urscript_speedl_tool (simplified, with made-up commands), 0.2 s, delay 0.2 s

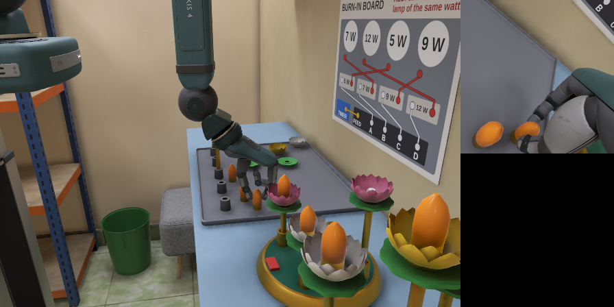R 48 353 670, 0 100 0, 100 0 -6, 7, tips 15 29 124, 16 58 125, 6 44 68. Base. Camera 1193, -1 36 93, 100 3 0

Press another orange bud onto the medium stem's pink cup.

speedl(in_tool([-0.096, 0.066, -0.144, 0.00, 0.00, 0.21]), a=5)
rq_move(255)
set_thumb([0.000, 0.000, 0.000])
set_index([0.000, 0.000, 0.000])
set_middle([0.000, 0.000, -0.008])
set_base([0.000, 0.000, 0.00])
